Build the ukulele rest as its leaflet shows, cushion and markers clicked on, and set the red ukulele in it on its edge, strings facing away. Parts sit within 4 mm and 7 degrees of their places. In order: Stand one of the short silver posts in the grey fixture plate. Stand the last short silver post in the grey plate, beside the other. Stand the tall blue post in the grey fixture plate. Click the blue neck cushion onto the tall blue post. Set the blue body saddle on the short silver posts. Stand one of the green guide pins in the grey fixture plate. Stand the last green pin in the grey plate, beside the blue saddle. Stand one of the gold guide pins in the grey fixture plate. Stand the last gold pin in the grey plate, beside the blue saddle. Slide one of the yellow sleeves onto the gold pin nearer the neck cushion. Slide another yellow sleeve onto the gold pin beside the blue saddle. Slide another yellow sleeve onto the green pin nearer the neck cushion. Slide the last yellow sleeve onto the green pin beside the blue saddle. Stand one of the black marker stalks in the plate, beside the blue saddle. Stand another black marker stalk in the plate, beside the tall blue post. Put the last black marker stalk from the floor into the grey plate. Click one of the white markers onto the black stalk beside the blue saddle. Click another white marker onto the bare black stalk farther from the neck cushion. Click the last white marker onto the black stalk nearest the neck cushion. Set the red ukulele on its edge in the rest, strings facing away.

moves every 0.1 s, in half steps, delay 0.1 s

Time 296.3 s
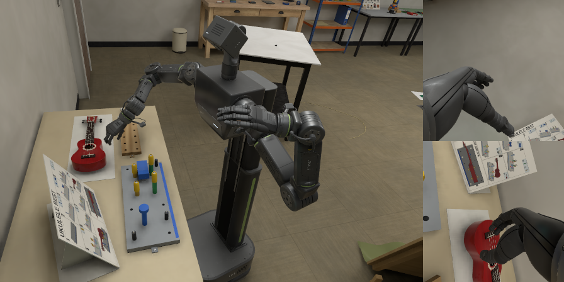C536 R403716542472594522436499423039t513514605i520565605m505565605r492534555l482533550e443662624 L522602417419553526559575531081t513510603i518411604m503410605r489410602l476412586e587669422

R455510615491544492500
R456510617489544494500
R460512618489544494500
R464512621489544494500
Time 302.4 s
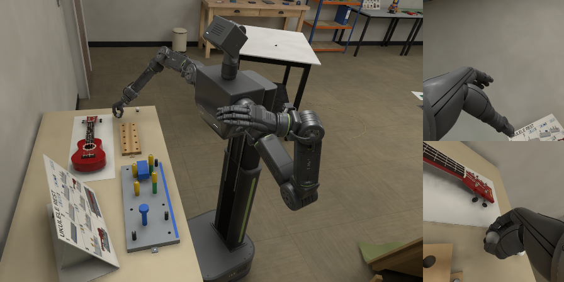C536 R381744640499600501405499531010t513528604i521551605m504550605r492533551l482534546e455645638 L522602417419553525559575531081t513510603i518411604m503410605r489410602l476412586e587669422

R501456402498454500500
R501464400498454500500
R505470401498454500500r500501498l500501499
R508474404500454500500
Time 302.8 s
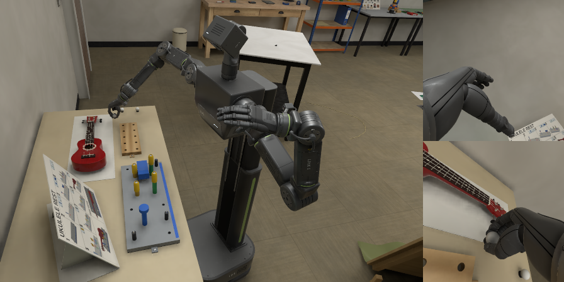C536 R381736623499600501400499506010t513528604i521551605m504550605r492533549l482534544e456640639 L522602417419553525559575531081t513510603i518411604m503410605r489410602l476412586e587669422

R514476407500454500500
R517478410498454500500
R519480412498454500500
R520482414498452500500
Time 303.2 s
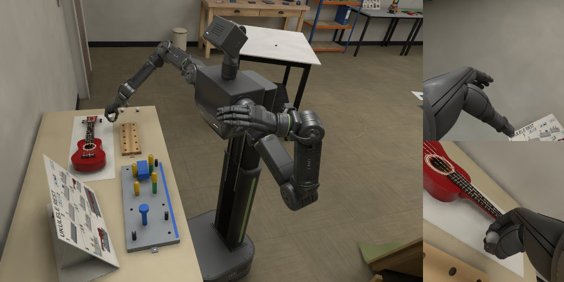C536 R383731607499600501402500478010t513528604i521551605m504550605r492534548l482535543e456639639 L522602417419553525559575531081t513510603i518411604m503410605r489410602l476412586e587669422

R526484418498452500500
R529486420500454500500
R533486421500454500500
R535488422500454500500
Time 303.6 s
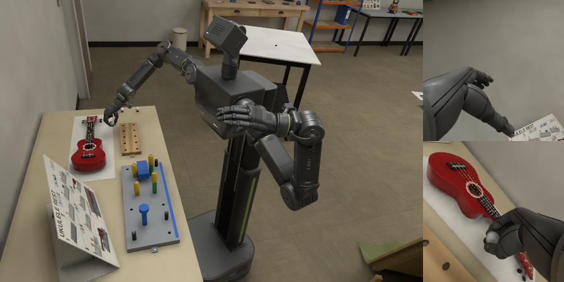C536 R387729592499600501413500451010t513528604i521550605m504550605r492534548l482535543e455640639 L522602417419553525559575531081t513510603i518411604m503410605r489410602l476412586e587669422

R539488424498454500500
R542490429498454498500
R546490430498454500500
R549490433500454500500
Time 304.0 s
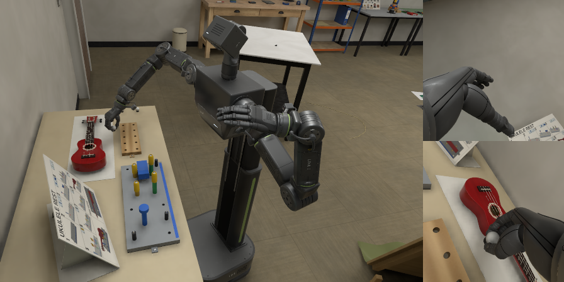C536 R393727578499600501429500429010t513528604i521550605m504550605r492534548l482535543e454642638 L522602417419553525559575531081t513510603i518411604m503410605r489410602l476412586e587669422

R553490436500454500500
R555492436500454500500
R558494439498454500500
R562494442498454498500
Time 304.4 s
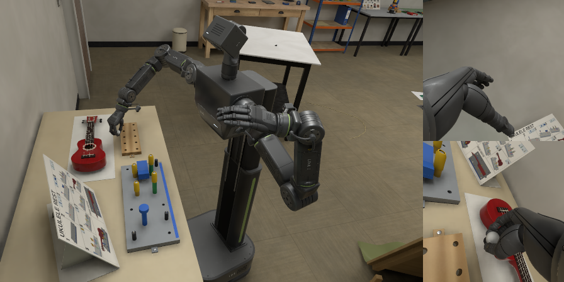C536 R402725566499600501452500412010t513528604i521550605m504550605r492534548l482535543e453645637 L522602417419553525559575531081t513510603i518411604m503410605r489410602l476412586e587669422

R565494444500454498500
R569494445500454500500i497489496m501492496r500501499l500501499e488516489
R572496448500454500500
R574498450498456500500
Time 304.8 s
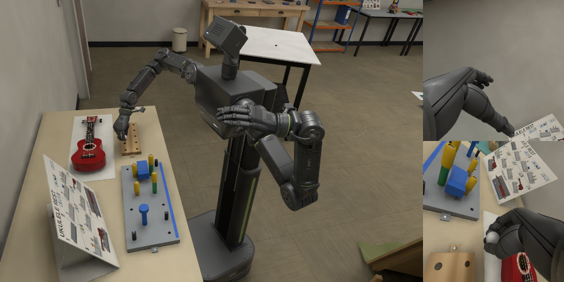C536 R413724556499600501478501402010t513528604i521550605m504550605r492534548l482535543e452649636 L522602417419553525559575531081t513510603i518411604m503410605r489410602l476412586e587669422

R578500453500456498500
R581500454500454498500
R585500457500454500500
R588502460498454500500
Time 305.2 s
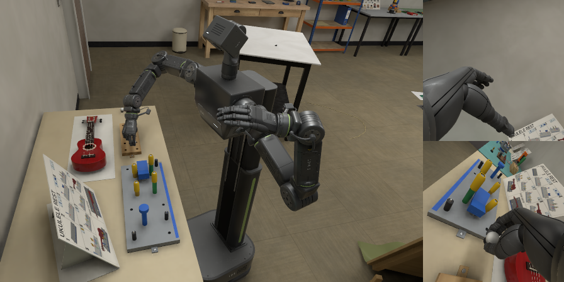C536 R426724547499600501506501400010t513528604i520551605m506550605r492535547l482536543e449652633 L522602417419553525559575531081t513510603i518411604m503410605r489410602l476412586e587669422

R590506462498456498500
R589508466500456498500
R584512469500460500500
R577514476500464500500
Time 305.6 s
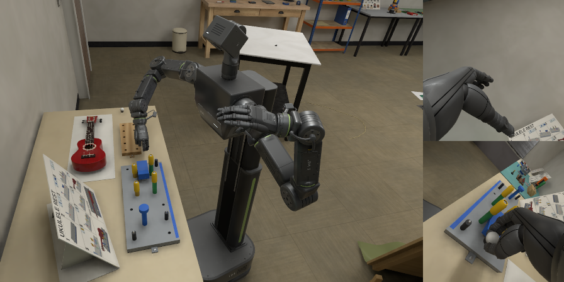C536 R442725540500600500533500406010t513528604i520551605m506550605r492535547l482536543e448659630 L522602417419553525559575531081t513510603i518411604m503410605r489410602l476412586e587669422

R561518482500472500500
R541524490500482498500
R521522496
hold
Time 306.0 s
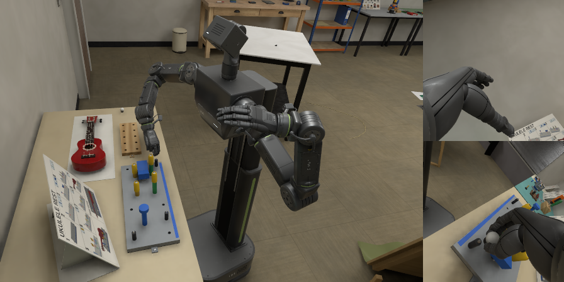C536 R453729537499600500550501413010t513528604i520551605m506550605r492535547l482536543e446665626 L522602417419553525559575531081t513510603i518411604m503410605r489410602l476412586e587669422

R504504501
hold
hold
hold
R500500502
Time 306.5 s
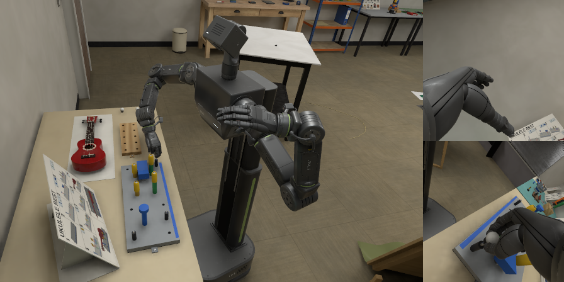C536 R454730536500600501551500414010t513528604i520551605m506550605r492535547l482536543e446666626 L522602417419553525559575531081t513510603i518411604m503410605r489410602l476412586e587669422

R500504502498500500500
R500508502496500499500t503517494r500501500
R500510502496500499500
R500508502496500499500
R502508502496500499500
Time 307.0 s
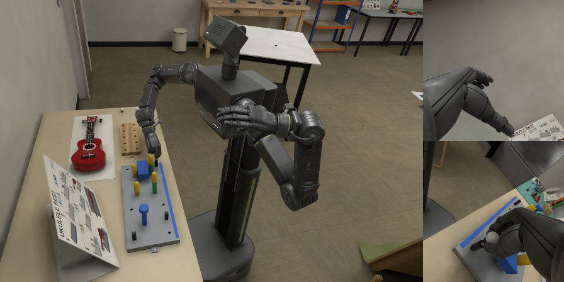C536 R454732536500600499551499414010t513528604i520551605m506550605r492536547l482536543e447667626 L522602417419553525559575531081t513510603i518411604m503410605r489410602l476412586e587669422

R502510502496500499500
R502510502
R502510502
R502510502
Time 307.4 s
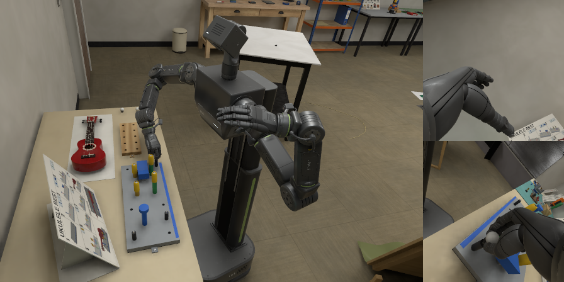C536 R454733536501600497551497414010t513528604i520551605m506550605r492536547l482536543e447667626 L522602417419553525559575531081t513510603i518411604m503410605r489410602l476412586e587669422

R502510502
R502510502
R500508502
hold
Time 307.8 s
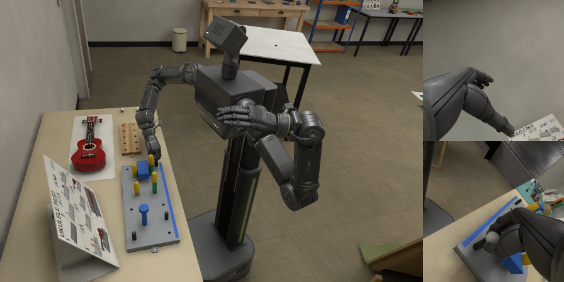C536 R454735536501600497551497414010t513528604i520551605m506550605r492536547l482536543e447668626 L522602417419553525559575531081t513510603i518411604m503410605r489410602l476412586e587669422

hold
R502500502
hold
hold
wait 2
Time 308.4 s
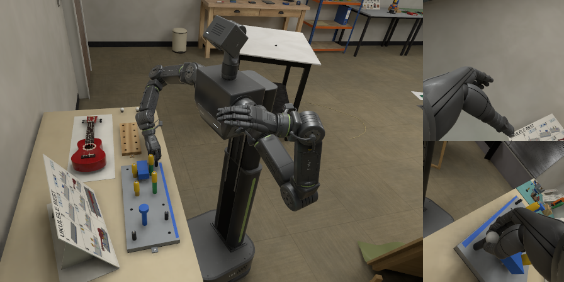C536 R454735536501600497551497414010t513528604i520551605m506550605r492536547l482536543e447668626 L522602417419553525559575531081t513510603i518411604m503410605r489410602l476412586e587669422

hold
R500500502t501509497i499494498m500496498
R500498502t499500500i500499500m500499500
Rt500499500i500501500m500501500
Rt500499500i500502500m500502500
Rt500499500i500502500m500503500
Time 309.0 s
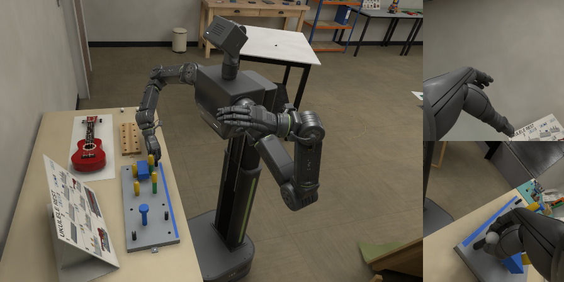C536 R454735536501600497551497414013t513526604i520551605m506551605r492536547l482536543e447668626 L522602417419553525559575531081t513510603i518411604m503410605r489410602l476412586e587669422

Rt500498500i500503500m500503500
Rt500493500i500507500m500508500r500500502l500499503
Rt500494500r500499503
Rr500498506l500499503
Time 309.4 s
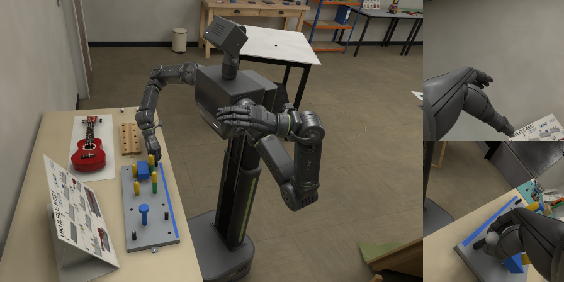C536 R454735536501600497551497414019t513523604i520555605m506555605r492536547l482535543e447668626 L522602417419553525559575531081t513510603i518411604m503410605r489410602l476412586e587669422

Rl501498504
Rr500500503
Rr500500503l500500502
R502498500r500500502l500500501
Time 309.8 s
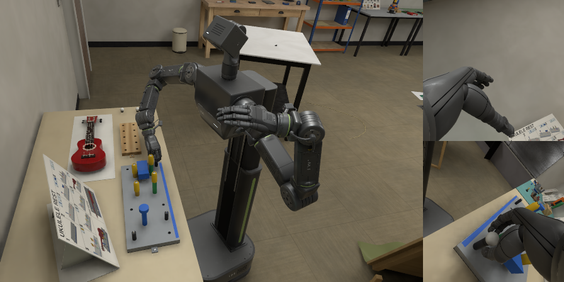C536 R454735536501600497551497414028t513519604i520560605m506560605r492534553l482533548e447668626 L522602417419553525559575531081t513510603i518411604m503410605r489410602l476412586e587669422

Rl500500502
R502496500r500500501l500500501
R502496502l500500501
R502488502
R501472504504500501500
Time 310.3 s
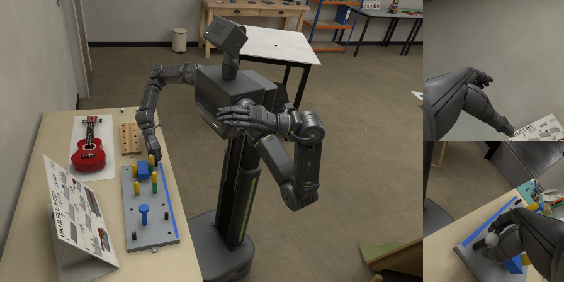C536 R454735536501600497551497414029t513519604i520560605m506560605r492534555l482533550e447668626 L522602417419553525559575531081t513510603i518411604m503410605r489410602l476412586e587669422

R501462504
R501462504506500501500
R501472504
hold
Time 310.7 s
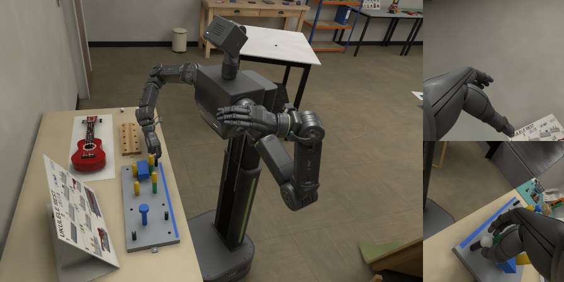C536 R454730537500600499551499414029t513519604i520560605m506560605r492534555l482533550e447666626 L522602417419553525559575531081t513510603i518411604m503410605r489410602l476412586e587669422

hold
hold
hold
Rt500504500i500495500m499496500
hold
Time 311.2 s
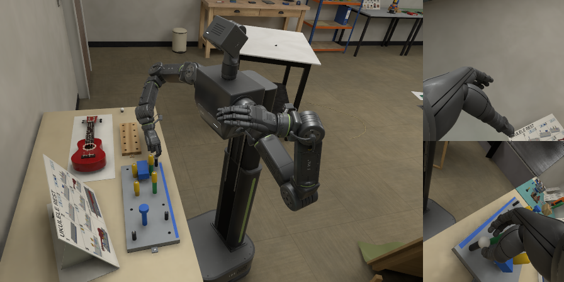C536 R453728537500600500551500414028t513519604i520560605m506560605r492534555l482533550e446665626 L522602417419553525559575531081t513510603i518411604m503410605r489410602l476412586e587669422

Ri500495500m500496500
Rt500503500i500495500m500496500
Rt500503500i500495500m500496500
Rt499503500i500495500m500496500
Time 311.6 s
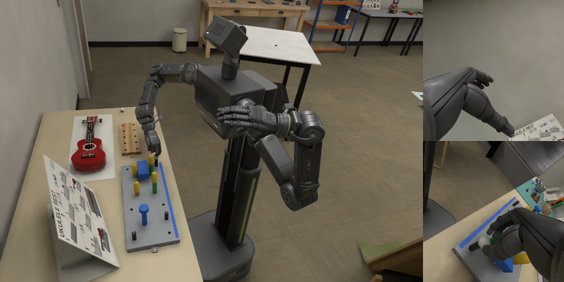C536 R453728537500600500551500414018t513523604i520553605m505555605r492534555l482533550e446665626 L522602417419553525559575531081t513510603i518411604m503410605r489410602l476412586e587669422

Rt499503500i500494500m500496500
Rt500503500m500496500
Rt500504500m500496500
Rt500504500m500496500
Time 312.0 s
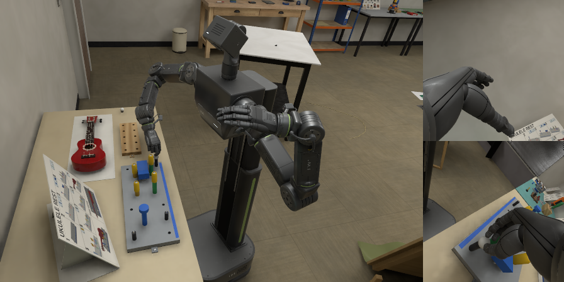C536 R453728537500600500551500414009t513527604i520547606m505550605r492534555l482533550e446665626 L522602417419553525559575531081t513510603i518411604m503410605r489410602l476412586e587669422

Rt500504500
Rt500501500m501500500
Rt501507498i499496499m500497499r500500499
Rt500501500i499500500m500499500r499500500
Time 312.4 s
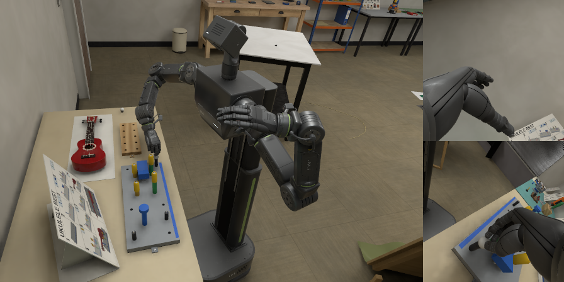C536 R453728537500600500551500414004t513530604i520546605m506547605r492534555l482533550e446665626 L522602417419553525559575531081t513510603i518411604m503410605r489410602l476412586e587669422

R502500500t500504499i499498499m499498499
R502504500t501509497i499496498m499496498r500500498l501500498
R502508500t500499501i501502501m500501501r500500501l501500500
R502510502i501503501
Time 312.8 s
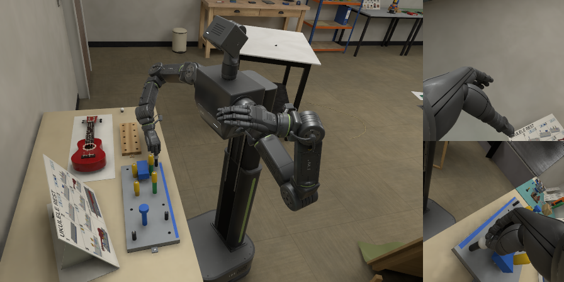C536 R454728537500600500551500414000t513536603i519544604m505544604r491534554l482533549e446665626 L522602417419553525559575531081t513510603i518411604m503410605r489410602l476412586e587669422

R500510502l500500501
R500510502
R502512502
R501514504m500504502
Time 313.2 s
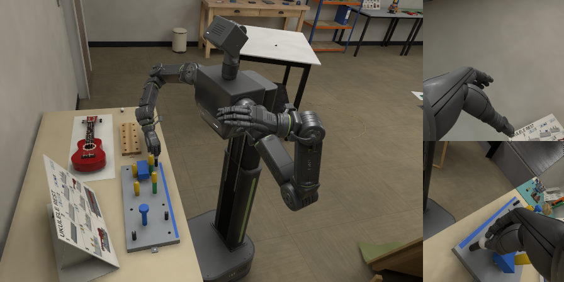C536 R454729536500600500551500414001t513532605i520547605m505544603r491534556l482533550e447666626 L522602417419553525559575531081t513510603i518411604m503410605r489410602l476412586e587669423

R499516504m501505503
R499518506m501506504
R500498502m501507505
R499498504t499501500m501508505
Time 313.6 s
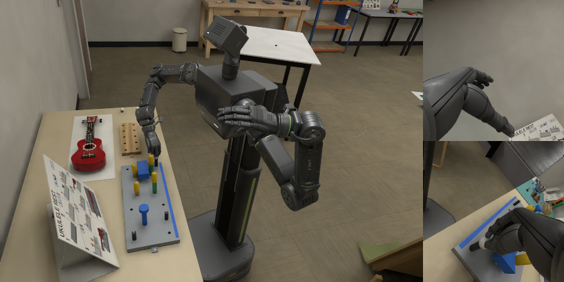C536 R454730536500600500551500414001t513532605i520547605m505543602r491534556l482533550e447666626 L523602417419553525559575531081t513510603i518411604m503410605r489410602l476412586e587669423

Rm501508505
hold
hold
Rm500506503
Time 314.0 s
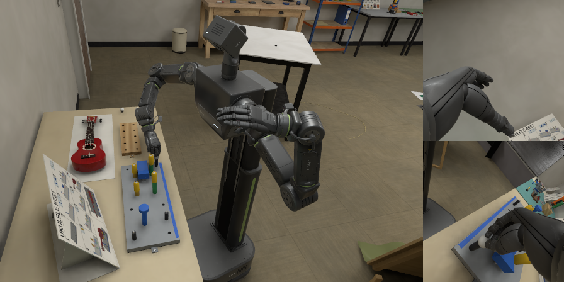C536 R453729536500600500551500414002t512532605i520547606m506546605r491534556l482533550e446666626 L522602417419553525559575531081t513510603i518411604m503410605r489410602l476412586e587669422

R501500504t500497500i500502500m500509503
R499486506t500491500i500508500m500516502
R492472509500504500500t500486500i500513500m499523501
R472466516500514500500t500484500i500516500m499518498
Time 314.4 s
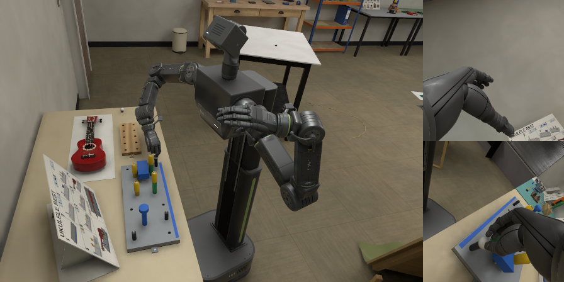C536 R453728537500600500551500414014t512528605i520551605m506557608r491534556l482533550e447665626 L522602417419553525559575531081t513510603i518411604m503410605r489410602l476412586e587669422

R453470527500524500500m500506498
R433478537500534500500m500498499
R423484545500540500500
R418488550500544500500
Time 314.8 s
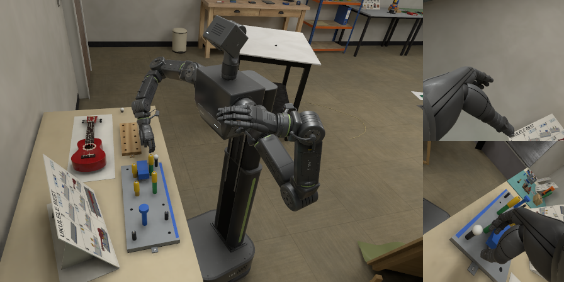C536 R444723541500600500537500407038t512515605i520565605m505567606r491534556l482533550e448659630 L522602417419553525559575531081t513510603i518411604m503410605r489410602l476412586e587669422

R419490552500546500500
R421492553500546502500
R423494553500546502500
R427496556500546502500
